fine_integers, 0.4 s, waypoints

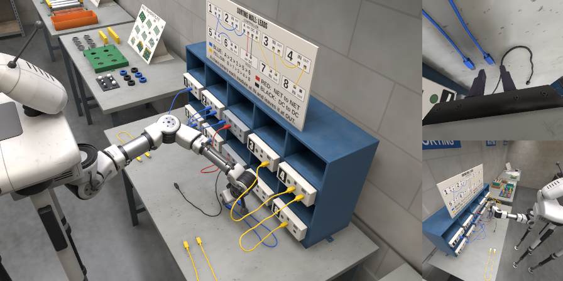R 748 -127 50, -1 48 -88, -100 0 1, 32. Base. Camera 176 -976 1173, 39 68 -62, 87 -50 0
74849,-12730,5013,-19465,19427,5045,3170,0,0,0

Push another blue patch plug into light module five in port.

75128,-13665,4819,-19651,19273,5092,3170,10,4,-2
